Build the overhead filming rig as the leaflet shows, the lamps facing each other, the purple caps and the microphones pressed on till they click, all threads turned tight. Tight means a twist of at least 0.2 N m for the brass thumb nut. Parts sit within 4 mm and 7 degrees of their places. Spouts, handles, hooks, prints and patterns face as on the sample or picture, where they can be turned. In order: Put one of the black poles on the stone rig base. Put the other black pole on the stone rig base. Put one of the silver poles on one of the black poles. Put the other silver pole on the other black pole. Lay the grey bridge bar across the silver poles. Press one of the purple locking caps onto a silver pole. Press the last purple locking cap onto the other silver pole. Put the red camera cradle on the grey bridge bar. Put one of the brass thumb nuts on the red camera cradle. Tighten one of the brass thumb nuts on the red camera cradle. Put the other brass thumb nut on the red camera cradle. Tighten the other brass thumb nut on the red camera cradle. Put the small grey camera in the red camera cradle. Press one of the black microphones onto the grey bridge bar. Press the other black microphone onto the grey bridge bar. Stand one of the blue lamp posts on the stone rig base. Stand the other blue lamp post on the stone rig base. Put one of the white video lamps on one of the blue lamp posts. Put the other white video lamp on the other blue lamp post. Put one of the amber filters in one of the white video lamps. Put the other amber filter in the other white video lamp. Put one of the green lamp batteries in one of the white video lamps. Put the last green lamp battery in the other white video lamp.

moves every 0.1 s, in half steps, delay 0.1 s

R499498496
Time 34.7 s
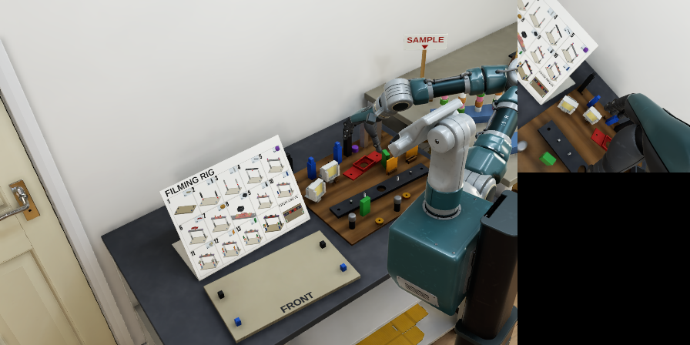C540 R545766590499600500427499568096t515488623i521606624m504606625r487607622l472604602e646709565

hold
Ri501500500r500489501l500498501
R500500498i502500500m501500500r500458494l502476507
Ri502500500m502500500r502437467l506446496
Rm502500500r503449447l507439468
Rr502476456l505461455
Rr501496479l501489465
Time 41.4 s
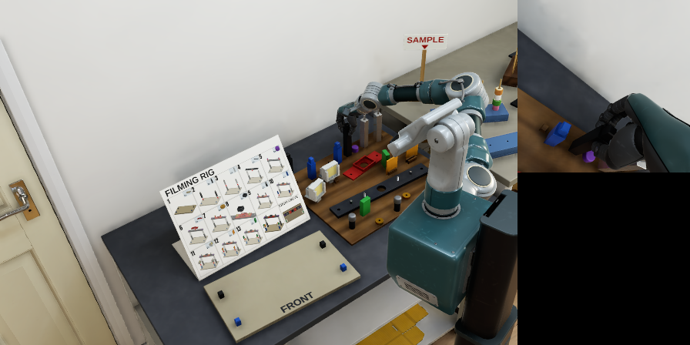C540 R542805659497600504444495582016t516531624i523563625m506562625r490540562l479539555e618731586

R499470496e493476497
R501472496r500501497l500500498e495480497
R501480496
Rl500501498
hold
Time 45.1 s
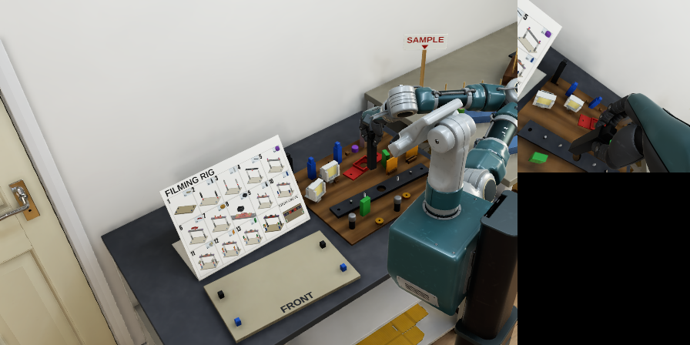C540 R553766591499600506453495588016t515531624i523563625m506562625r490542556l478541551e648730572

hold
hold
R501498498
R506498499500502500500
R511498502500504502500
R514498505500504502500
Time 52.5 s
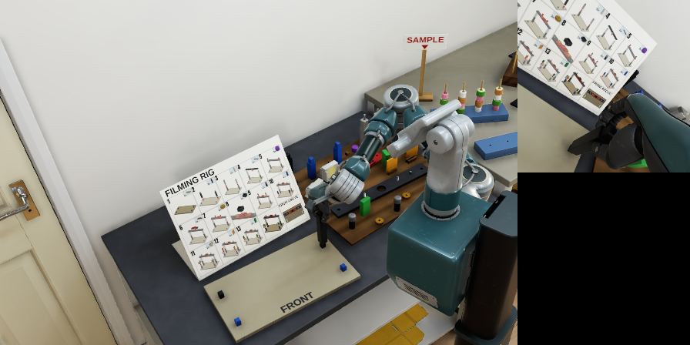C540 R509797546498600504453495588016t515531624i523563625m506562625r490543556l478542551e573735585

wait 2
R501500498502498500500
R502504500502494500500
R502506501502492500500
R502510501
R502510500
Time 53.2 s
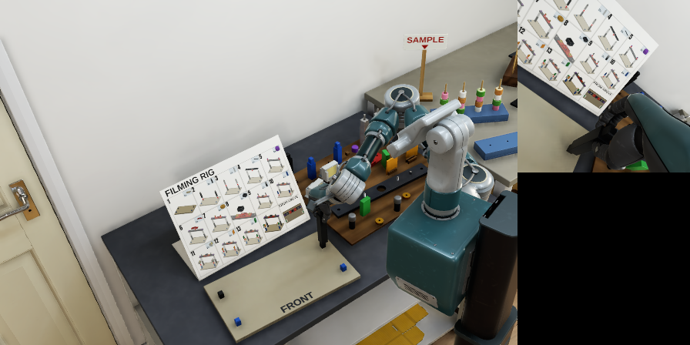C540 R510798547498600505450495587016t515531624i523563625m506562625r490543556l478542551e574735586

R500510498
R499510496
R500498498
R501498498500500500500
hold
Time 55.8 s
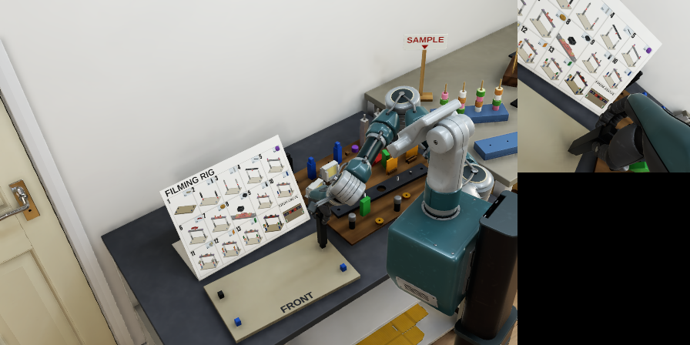C540 R509799547497600504450495586016t515531624i523563625m506562625r490543556l478542551e574737586

hold
hold
R500510498
R499518496
R501524496
R501524498500500500500
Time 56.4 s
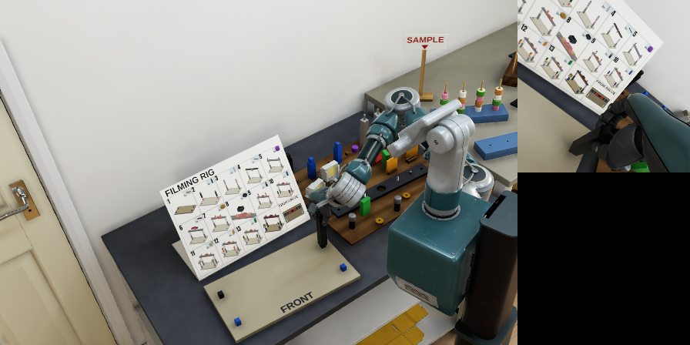C540 R509801547497600505450495586016t515531624i523563625m506562625r490543556l478542551e574738586

R501526498
R501524498
hold
hold
R501514498
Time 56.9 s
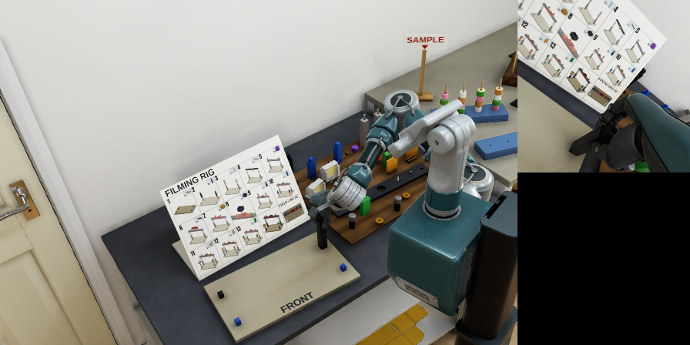C540 R509804547497600505450494586016t515531624i523562625m506562625r490543556l478542551e574740586

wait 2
R501508498
R501502498t502518494i499491497m500491496
R501502498t501506498i500497499m500497499
R501500498t500499500i500501500m500501500
Rt500499500
R501494496t500499500i500502500m500502500
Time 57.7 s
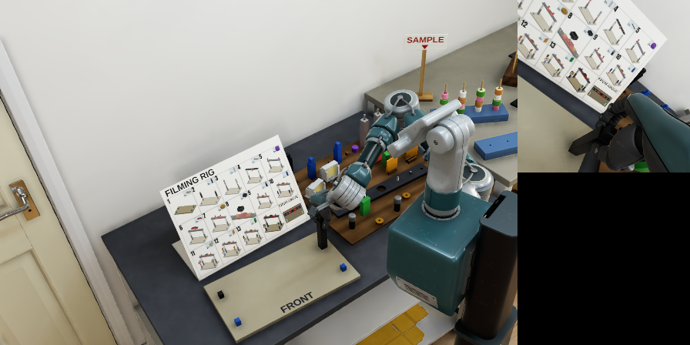C540 R509803547497600504450495586019t515529624i523564625m506563625r490543556l478542551e574740586

R501474496t500499500i500502500m500502500e501478498
R499452496t500497500i500504500m500504500
R500442498
R503446503500498500500i500502500r500499502l500499501
R509458522500502500500m500501500r500499504l500499504
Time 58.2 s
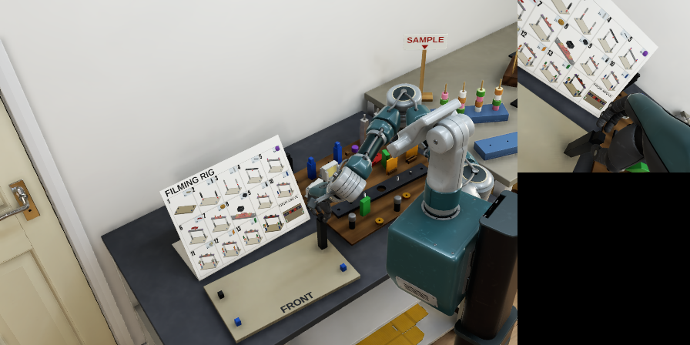C540 R509795547497600504449495586027t515526624i523568625m506568625r490543556l478541551e575735586

R513468546500506500500t500497500i500503500m500503500r500498507l500499503
R514480575500510500500t500496500i500504500m500504500l501499505
R508484595500510500500e580494510
R499488607r500500502l500500503
R487488610500498500500r500500502l500500502
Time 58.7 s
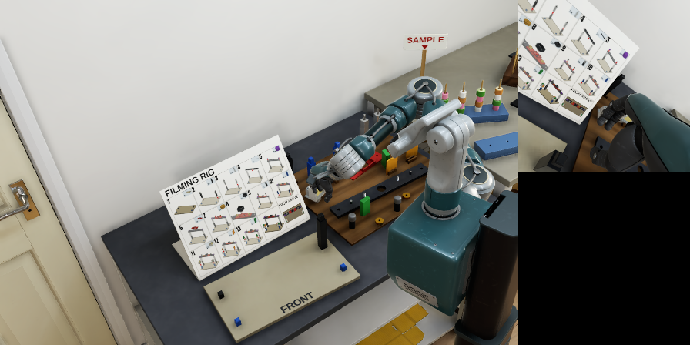C540 R512788564498600504454495589034t515522624i523572625m506572625r490540563l479540557e589732588

R479490610500492500500r500500502
R475490609500488500500r500500502l500500501
R471490610502486501500l500500501e529502499
R466492609502486501500
R459494604502488501500
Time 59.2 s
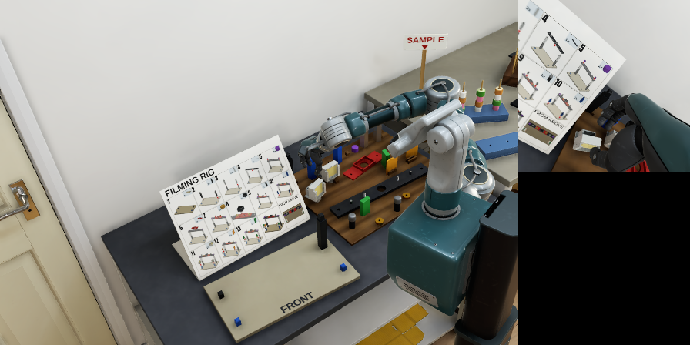C540 R506786593498600504447495585035t515522624i523572625m506572625r490540566l478540559e601733589

R452500602500488500500
R443506598500488502500l501499501e459508501
R439512591500490502500e449508500
R443514573502490501500
R456516556502490501500
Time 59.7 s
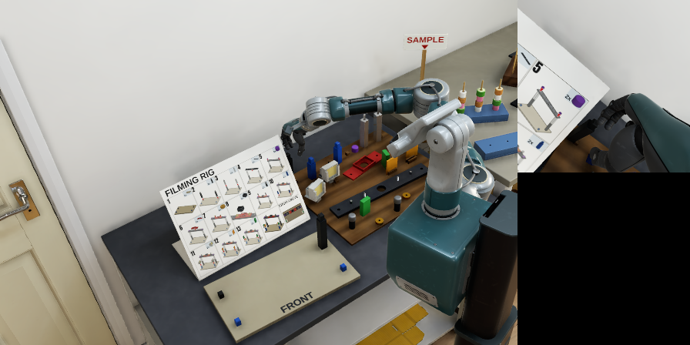C540 R493787618497600503439496579035t515522624i523572625m506572625r490540566l479539560e594734589

R472520531
R488524509500496500500
R495514497
hold
hold
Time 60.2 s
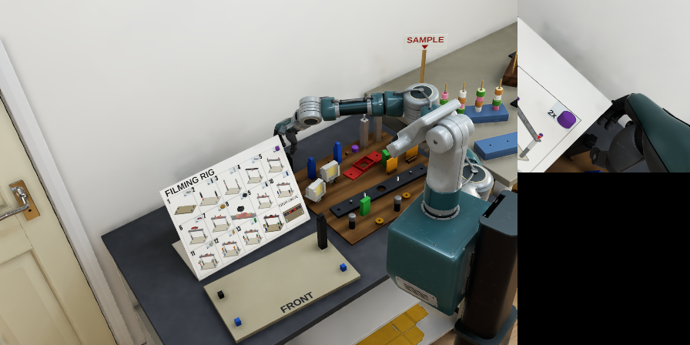C540 R488791624497600503436496577035t515522624i523572625m506572625r490540566l479539560e588738589

R499500496
hold
hold
R501516496500502502500i500501500
R501534496t500504500i500499500m500498500l500500499
R501548498t500500501m500499500l500501500
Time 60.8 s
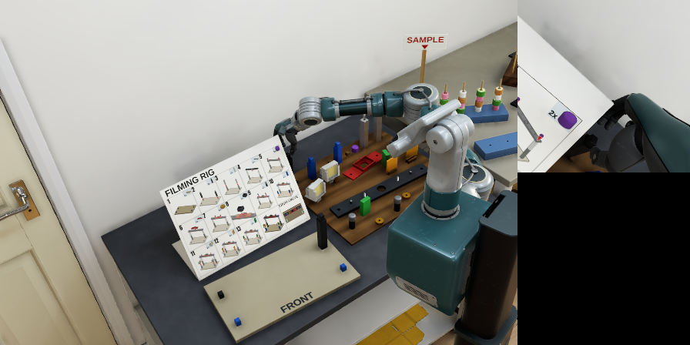C540 R488792624497600504436495577035t515522624i523572625m506572625r490540566l479539560e588738589

R501548498t500504500i500498500m500498500l500500499
R499544496t500501500l500500501e494514499
R499536496t500505500i500496500m500496500
R500518498t500504500m500496500
Rt500504500i500496500m500496500
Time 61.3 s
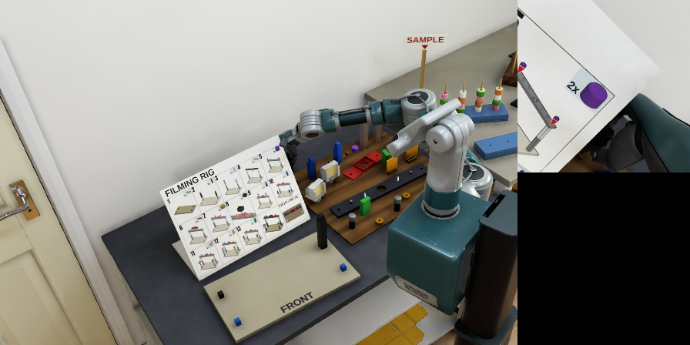C540 R488804624496600504436495577029t515525624i523570625m506569625r490540566l479539560e587742589

Rt500504500i500496500m500496500l500500499
Rt500504500i500496500m500496500
Rt500504500i500496500m500495500
Rt500502500i500499500m500499500
Rt501512497i499496499m500496498r500500499l500500499
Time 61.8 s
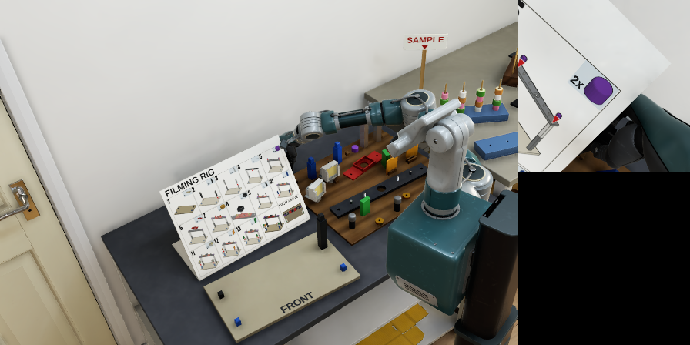C540 R488805624496600504436495577019t515529625i524564625m506563626r490540566l478539559e587743589

Rt502522492i499492497m500492496r500500497l501500497
Rt502526490i499488496m500488495
Rt501512496i499494498m500494498r500500499l501500500
Rt500498500i499500500m499500500r500500502l500500502
Rt500497500i500501500m499501500
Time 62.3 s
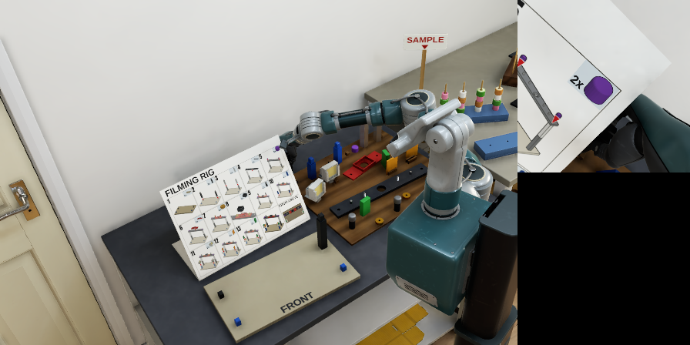C540 R488805624496600504436495577017t516532624i524564625m507564625r490540563l479539557e587743589

Rt500497500i500502500m500502500
Rt500498500i500503500m500503500
Rt500497500i500503500m500503500
Rt500492500i500507500m500507500
Rt500493500i500505500r500500501
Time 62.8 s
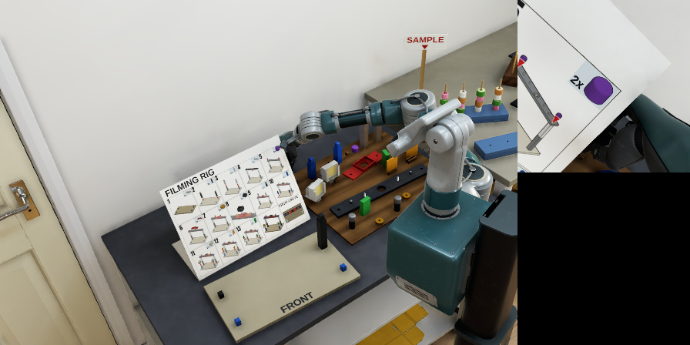C540 R488805624496600504436495577026t515527624i523568625m506567625r490540565l479539559e587743589

Rt500496500l500500501
hold
R501488496
R501466496
R500448498
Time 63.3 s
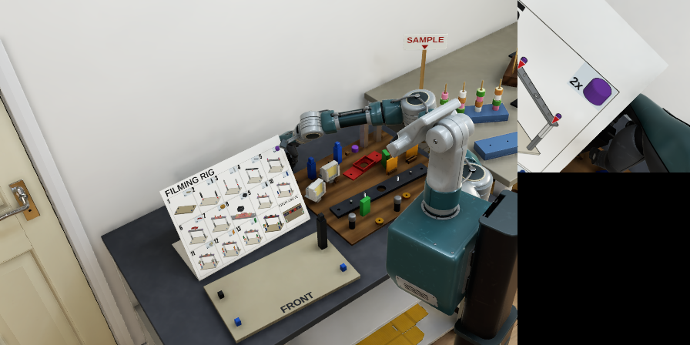C540 R488803624496600504436495577036t515521624i523572625m506573625r490540566l479539560e587743589

R500440502498500500500
R503432512497498503500
R504418524495498503500
R507408537493498506500e501468498
R511406547491500506500
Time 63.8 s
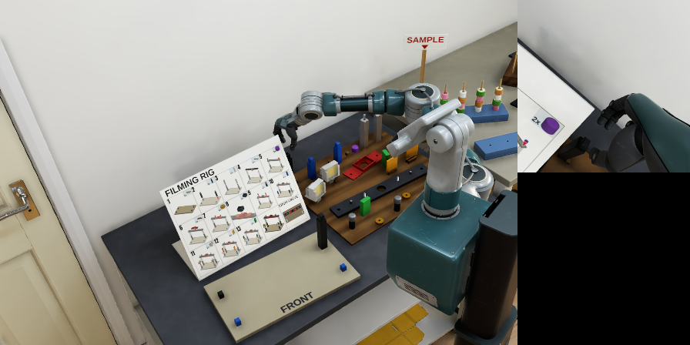C540 R489786628495600501436496577036t515521624i523572625m506573625r490540566l479539560e589738589

R514412552489502507500
R516424550489502507500
R514444540491502506500
R510470524493500504500
R507490511497500503500
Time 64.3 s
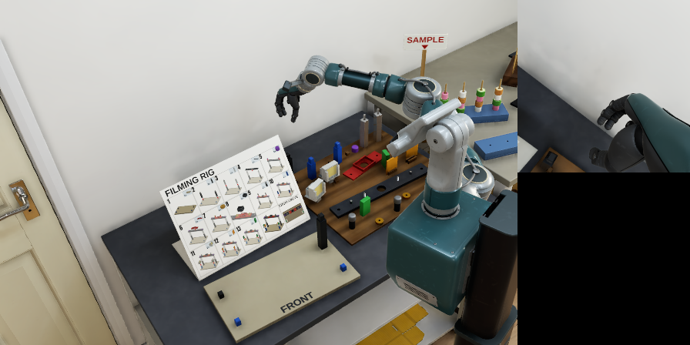C540 R492768640489599492437499577036t515521624i523572625m506573625r490540566l479539560e587732588

hold
hold
hold
B499500500
B491502500
B478506500
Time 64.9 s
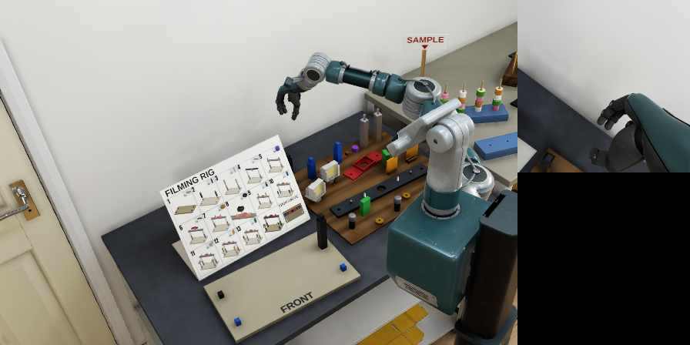C540 R492768641488599491437499577036t515521624i523572625m506573625r490540566l479539560e587732588

B468509500
B469508500
B482505500
hold
R492510508
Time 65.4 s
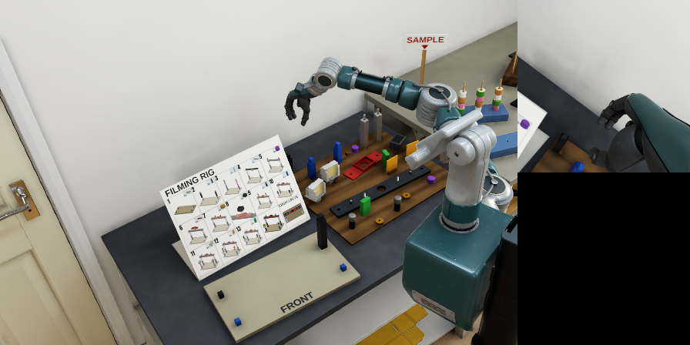C540 R500766629488599492437499577036t515521624i523572625m506573625r490540566l479539560e594732578

hold
hold
hold
hold
hold
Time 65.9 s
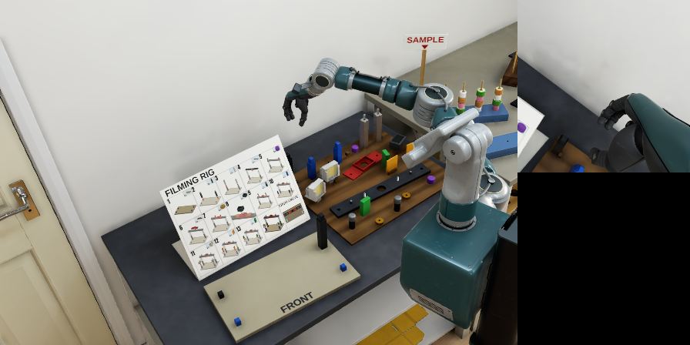C540 R498768631488599491437499577036t515521624i523572625m506573625r490540566l479539560e593732578

hold
hold
hold
R501502496
R501514496e496518501
R501532498e496534501
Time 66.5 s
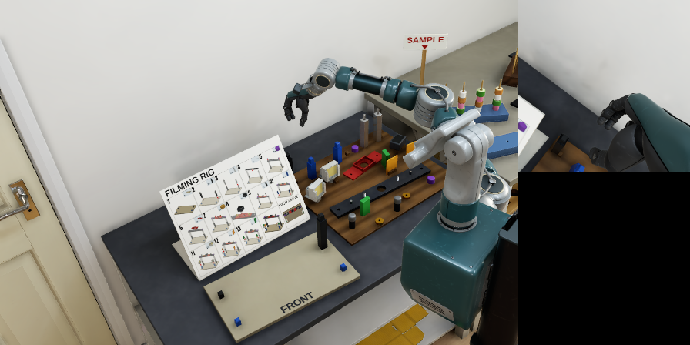C540 R498768631488599491437499577036t515521624i523572625m506573625r490540566l479539560e593732578

R500546498e496546499
R500550498e496550499
R501550496e498552500
R501546496e498550500
R501538496e496544501
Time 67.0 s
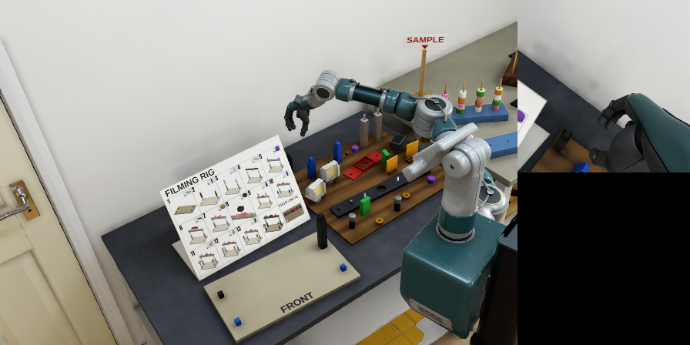C540 R498779631488599491437499577036t515521624i523572625m506573625r490540566l479539560e593742578

R499524496e494536499
hold
Re496508499
hold
hold
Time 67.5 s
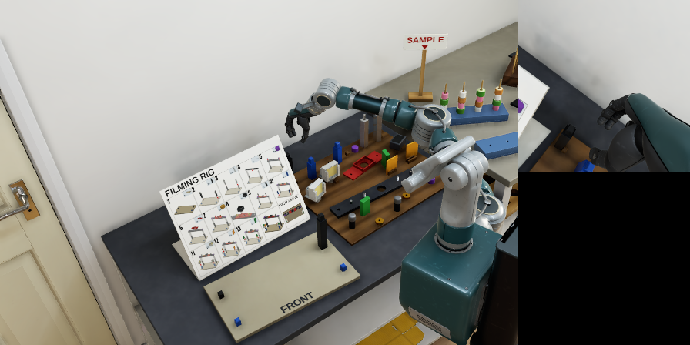C540 R498785631488599491437499577036t515521624i523572625m506573625r490540566l479539560e593749578

hold
R494496493500498502500
R487492487
R472500478499500506500
R460512470498502511500
R460524470498502511500
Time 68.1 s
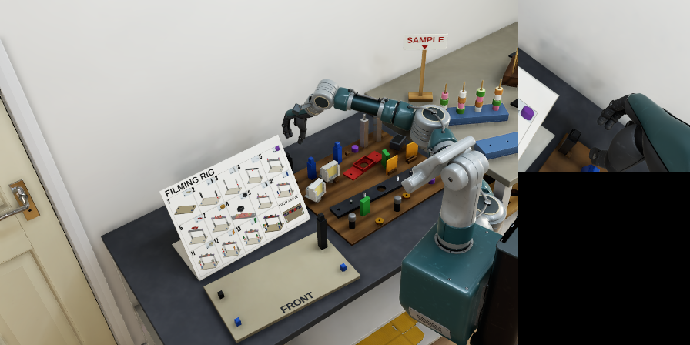C540 R494785628485598491436498577036t515521624i523572625m506573625r490540566l479539560e592749578

R467526475500500508500
R482526484
R491524490
R499516496
hold
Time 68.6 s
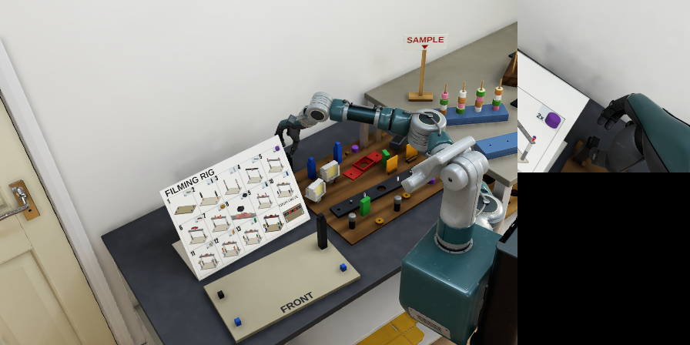C540 R488791624481598490437495577036t515521624i523572625m506573625r490540566l479539560e590753578

hold
hold
R501508498500504500500t500501500
R501520498500508500500i500499500m500499500
R500540498498508500500e496512501
R499550496t500503500i500498500m500497500e498516500
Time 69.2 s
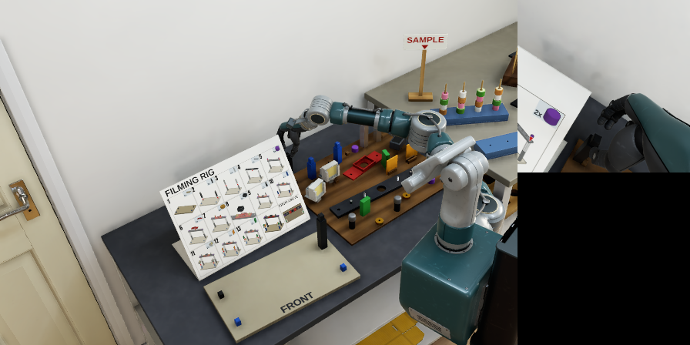C540 R489794624480598491439495579035t515522624i523572625m506572625r490540566l479539560e591754578

R499554496t500505500i500496500m500495500
R501544496i500496500m500495500
R501524498t500504500i500496500m500495500
Rt500504500i500496500m500495500
Rt499504500i500496500m500495500
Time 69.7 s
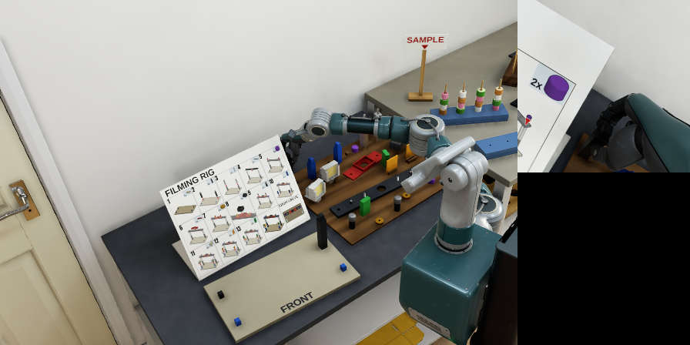C540 R488805624480597490440496580024t516528624i523567625m506566625r490540566l479539560e591758579

Rt499504500i500495500m500495500
Rt500499500i500495500m501500500
Rt500502499i501500500m500498499
Rt501512497i500497499m500494498r500500499l500500499
Rt502522493i499493497m499490496r500500497l501500497
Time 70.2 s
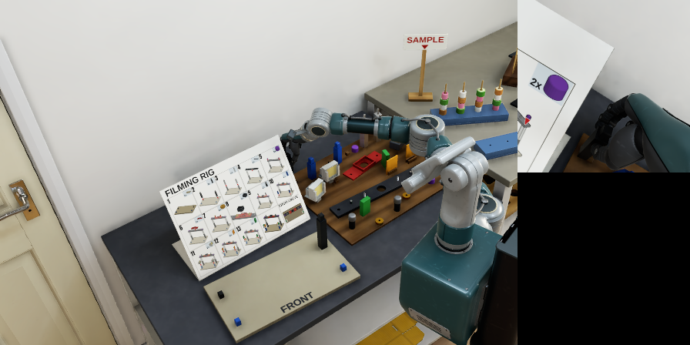C540 R488804624480597490440496580020t515528624i524563626m506563626r490540566l479539560e591758579

Rt503527490i498488495m499487494
R499488496i498488496r500500497l501501497
R499470496t502525491m500487494r500500497l501500497
R503458493502502500500l500500498
R510458483r500500497l500500498
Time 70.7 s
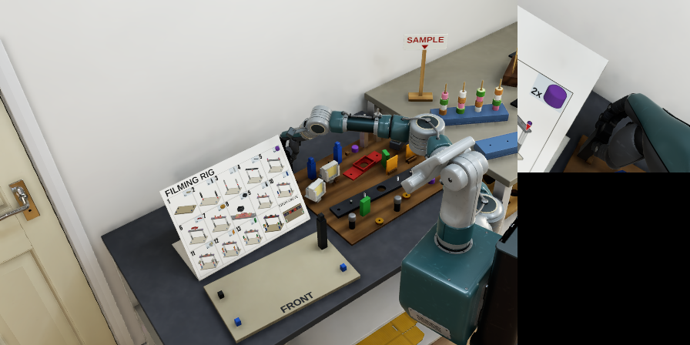C540 R488801624480597490440495580016t516531624i524563625m506562625r490540562l479539555e591757579

R521458466500504500500
R533448447500504500500i498488496r500500497l500501498
R543440430500504500500e558470501
R549436421500504500500e559466498
R549438414r499501498l500501498
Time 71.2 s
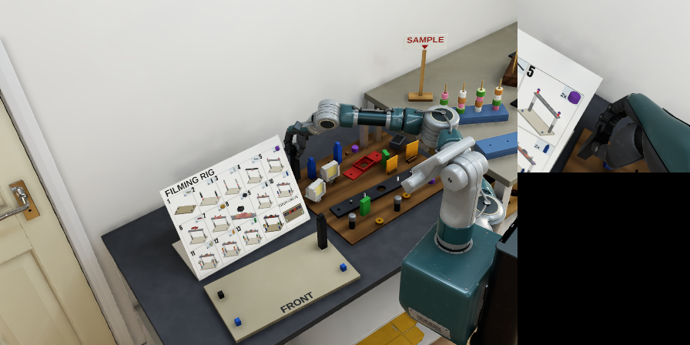C540 R496789613479597492443495582016t516531624i524563625m507562625r491540558l479540553e600751579

R542440410500502498500
R528448401500504498500
R508458393498504499500r500502499l500501499
R486472390498506500500e481476496
R466484391500506500500e456472496
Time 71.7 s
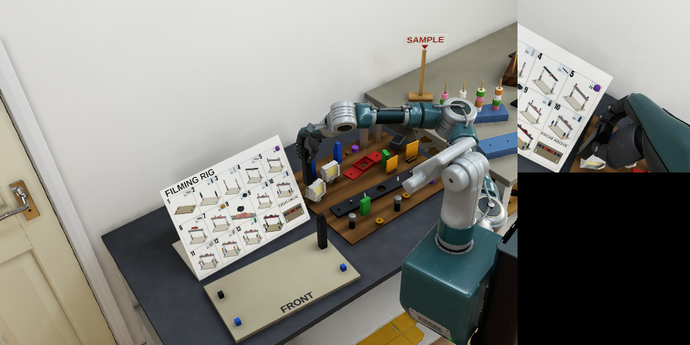C540 R503776590479597492446495584016t516531624i524563625m507562625r490542556l478542551e609745578

R448498395500508498500e431472494
R437508400500508498500e416478491
R431514408500506500500e408484487
R427518410500506500500e403490482
R426520415498506500500e399490475
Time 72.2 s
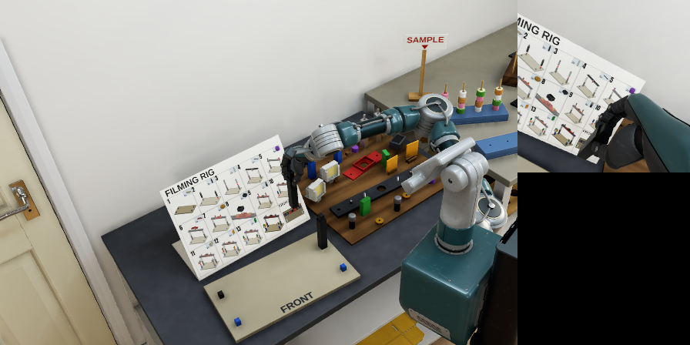C540 R489777565478597493451495587016t516531624i524563625m507562625r490543556l478542550e592739576

R424520415500506500500
R424518415500506500500
R424520413
R422520416500504502500
R423520418e407506444
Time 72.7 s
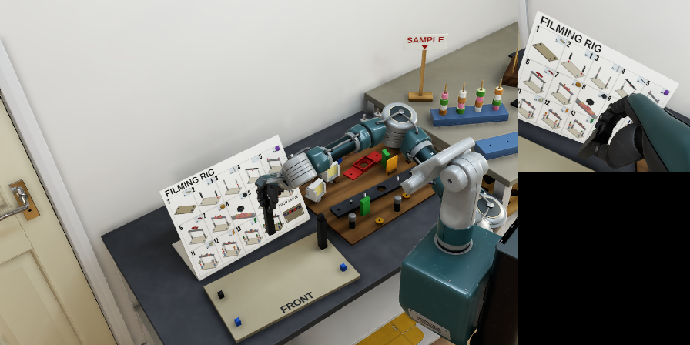C540 R469783544479598494455496589016t516531624i524563625m507562625r490543556l478542550e566738567

R423518418e411502437
R423518418e414508432
R422518416500498500500e417514427
R422518416500496500500e421532426
R423518418e426542423
